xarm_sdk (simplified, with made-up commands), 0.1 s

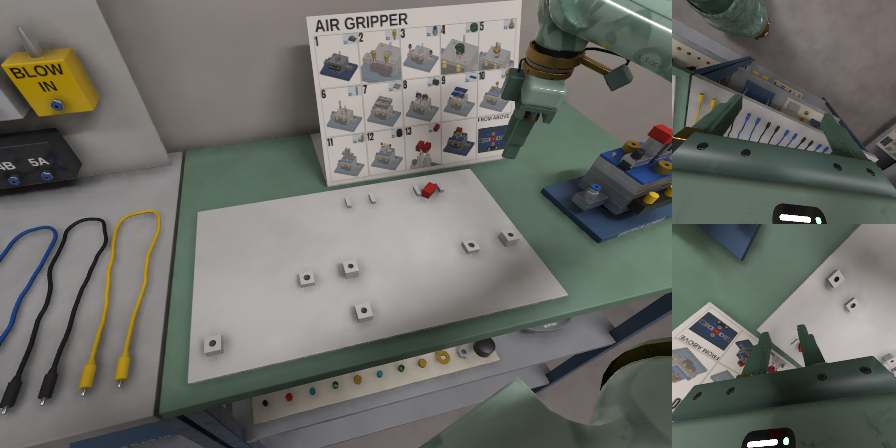R 428 -519 991, 1 1 -100, -68 73 0, 37. L 268 411 1123, 0 0 -100, 0 100 0, 110. Base. Head -29 49. Camera 156 -38 1318, 58 -32 -75, -48 -88 0
right.set_servo_cartesian([427.6, -519.5, 990.7, -180.0, 0.7, -137.1])
right.set_gripper_position(289)
left.set_servo_cartesian([268.3, 410.5, 1123.0, 179.7, 0.1, -180.0])
left.set_gripper_position(850)
base.move(0.0, 0.0, 0.0)
head.move(-28.5, 48.7)

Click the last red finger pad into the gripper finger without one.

right.set_servo_cartesian([456.0, -476.5, 974.2, -180.1, 0.9, -146.1])
left.set_servo_cartesian([268.1, 410.7, 1122.9, 179.8, 0.1, -180.0])
base.move(0.0, 0.1, 0.0)
